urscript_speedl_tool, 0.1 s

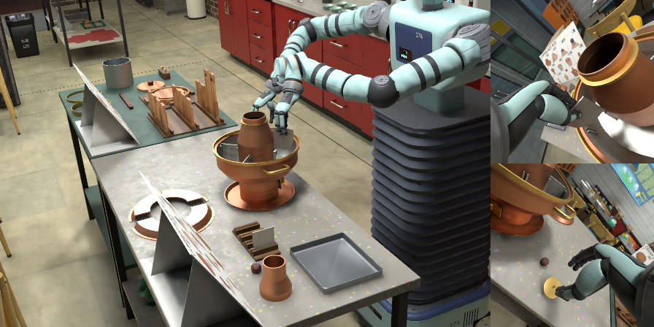R 9 795 1964, 0 100 0, -93 0 -38, 43, tips 13 11 105, 17 67 106, 4 68 105. L 64 703 1654, -1 100 -6, 44 6 90, 0, tips 13 -35 104, 18 -44 105, 2 -44 105. Base. Camera 1687, -3 44 90, 100 7 0

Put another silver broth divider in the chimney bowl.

speedl(in_tool([0.000, 0.000, 0.000, 0.00, 0.00, 0.00]), a=5) # right
rq_move(119) # right
set_thumb([0.000, 0.000, 0.000]) # right
set_index([0.000, 0.000, 0.000]) # right
set_middle([0.000, 0.000, 0.000]) # right
speedl(in_tool([-0.003, -0.002, 0.012, 0.05, -0.03, 0.06]), a=5) # left
rq_move(255) # left
set_thumb([0.000, 0.000, 0.000]) # left
set_index([0.000, 0.000, 0.000]) # left
set_middle([0.000, 0.000, 0.000]) # left
set_base([0.000, 0.000, 0.00])
